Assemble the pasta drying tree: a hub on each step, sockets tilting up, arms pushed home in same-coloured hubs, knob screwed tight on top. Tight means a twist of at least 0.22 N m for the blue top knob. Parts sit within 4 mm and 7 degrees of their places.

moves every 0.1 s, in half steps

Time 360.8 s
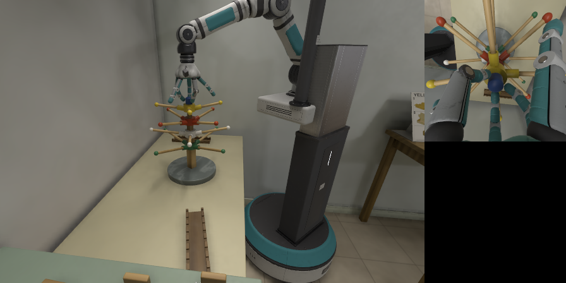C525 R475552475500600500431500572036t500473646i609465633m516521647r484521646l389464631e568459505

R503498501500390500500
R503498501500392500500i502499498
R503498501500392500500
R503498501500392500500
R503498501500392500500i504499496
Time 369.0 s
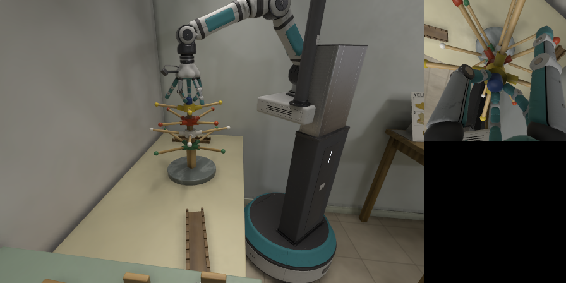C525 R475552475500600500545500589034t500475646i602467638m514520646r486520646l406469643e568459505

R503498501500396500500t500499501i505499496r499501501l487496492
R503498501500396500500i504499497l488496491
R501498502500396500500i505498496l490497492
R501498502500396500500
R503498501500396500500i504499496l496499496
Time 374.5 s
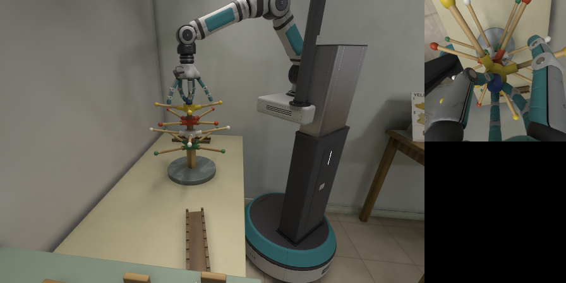C525 R474553475500600500478500598023t500481645i589471645m512516646r488516646l407470644e567459505

R504498502500588500500
R504498502500588500500
R504498502500590500500
R506498501500590500500
R506498501500588500500
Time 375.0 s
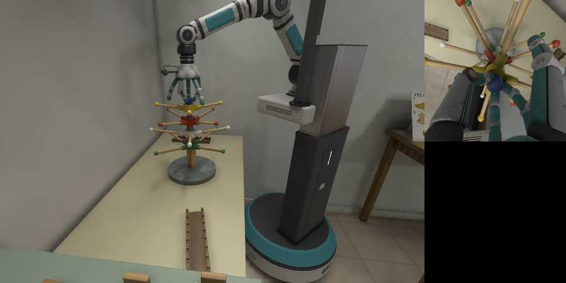C525 R474553475500600500557500582023t500481645i589471645m512515646r488516646l407470644e568459505

R506498501502578499500
R504498502502564499500
R504498502500538500500m479478479r514474481
hold
R503498501500496500500
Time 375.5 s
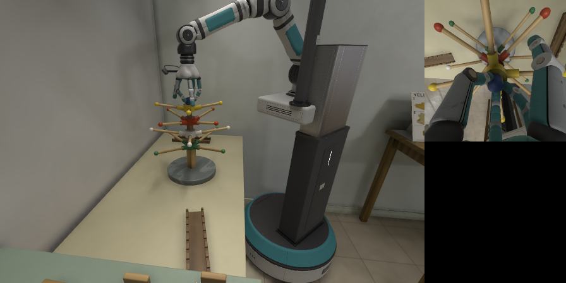C525 R474553475500600500583500555023t500481645i589471645m514514646r490517646l407470644e568459505

Rm477479479r512473482
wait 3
Rt500520488m485485488r509482489
R503498501500502500500t500505498m496496498r502495498
Rt500499500m500501500r500501500
hold
Rt500500499m500501499r499500499
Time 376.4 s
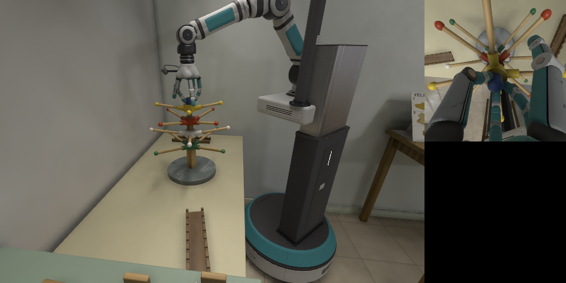C525 R474553475500600500582500557027t500478646i589471645m515516647r489519647l407470644e567459505

R501500502500496500500t500500499r499500499
R501500502500478500500t500497500m501503500r497502500
R503498501500456500500t500496500m501503500r497503500
R503498501500434500500t500496500
R503498501500418500500t500498500i509497495m501502500r498502500l493498495
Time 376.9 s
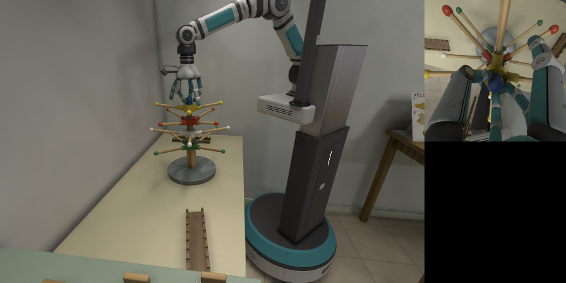C525 R474553475501600500561500579034t500475646i589471645m516519646r486521646l407470644e567459505

R503498501498412501500i516495491m500502500l489496493
R503496501498414501500t500500501i522493485m498500500r500498500l481494486
R501496502501422502500t500503501m496497500r502496500
R501498502501436502500
R503500501500464500500t500505500m497496500r502496500
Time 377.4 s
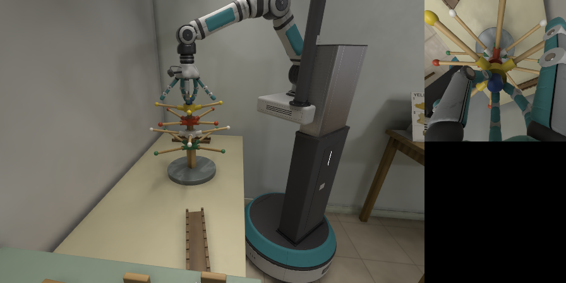C525 R474553475500600500493500600030t500476647i611464631m514518647r487519647l389464631e567459505

Rt500505500m497496500r502496500
R503498501500498500500t500505500m499500500r503496500
Rt500506497m496495497r503496498
Rt500518489i496501503m489486490r510487491l501500501
Rt500524484i494502505m486481486r513482486l505501504
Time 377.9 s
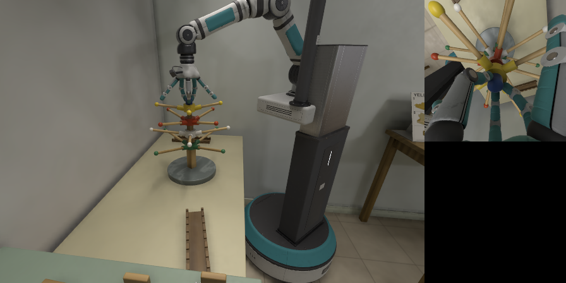C525 R474553475500600500487500599026t500479647i612464630m513517647r488517647l388464630e567459505

Ri494502505l508502506
Ri494502505r513482487l507502506
Ri494502505m487482488l506502505
R503498501500506500500i494502504l506502504
R503498501500512500500i494502504
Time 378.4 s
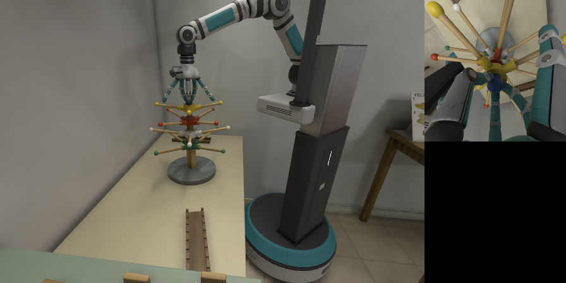C525 R474553475500600500489500599024t500480646i603467637m512516646r489516646l398466638e567459505

R503498501500514500500i493502504l503501502
R503498501500514500500t500524484i493502504m485481486r513481486l505502503
Rt500527482i493502504m483479484r514478484l506502504
Rt500530479i495502503m481477481r514476482l505502503
Rt500531478i495502503m480476480r515475481l503501502
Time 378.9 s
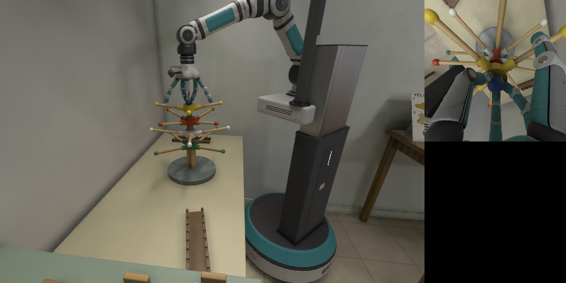C525 R475553475500600501497499600023t500480646i593470643m513515646r490517646l405469643e567459505

Ri496501502
R501498502498502501500
R501498502498508501500
R501498502499514498500
R501498502499516498500
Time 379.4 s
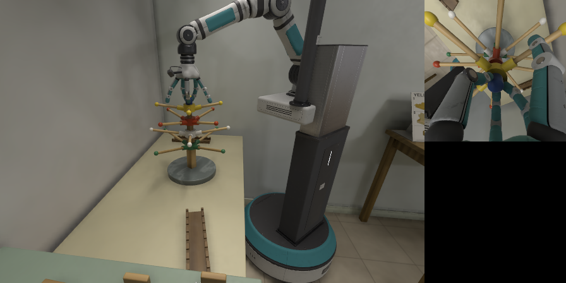C525 R475553475500600500502500600023t500480646i590471645m514515646r491517646l407469644e567459505

R500498500500516500500m478478480r513474481
R500498500500516500500
R500498500500516500500
R500498500500518500500
R501498502500518500500t501531478m477478480r511473481
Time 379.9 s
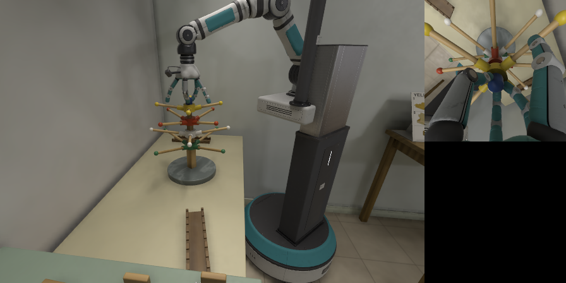C525 R475553475500600500516500599023t500481646i590471645m515515646r492517646l407469644e567459505

R501498502498514501500
hold
R498498501500508500500t501531478m476479480r510473482
R498498501500508500500t501531478m475479480
R500498500500508500500t501531478r509472481
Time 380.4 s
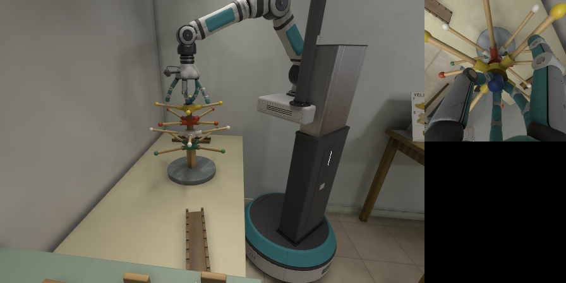C525 R475553475500600500523500597023t500481646i590471645m515515646r492517646l407469644e567459505

R501498502500508500500t501531478
R499498503500508500500t502531478
R499498503500508500500t502531477m475480479
R501498502500508500500t502531478
R501498502500500500500t502531478m474480480
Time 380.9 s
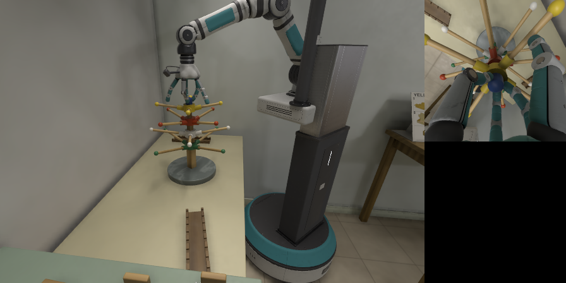C525 R475553475501600500527500596023t500481646i590471645m515515646r492517646l407469644e567459505

Rt502531478r508471481
Rt502531478
Rt502531478
Rt502531478
Rt502530479m476479480r510473481
R501498502500500500500t501515492m488489493r505487493
R501498502500496500500t500499500m499500500r500499500
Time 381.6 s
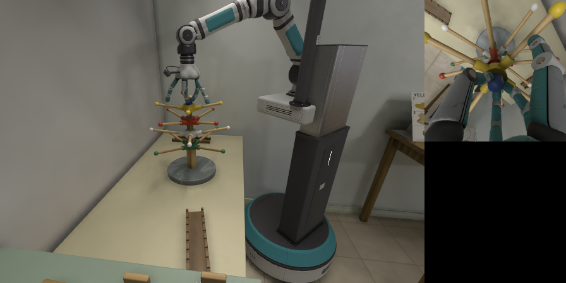C525 R475553475500600500524500597024t500480646i590471645m515515646r491517646l407469644e567459505

R501498502500494500500m500501500r499500500
Rr499500500
R503500501t500500499m500501499r499500499
R503500501500500500500t500499499r499501499
Rt500495499i503499499m503505499r496504499l498499499
Rt500490500i512496494m504509500r492508500l490497493
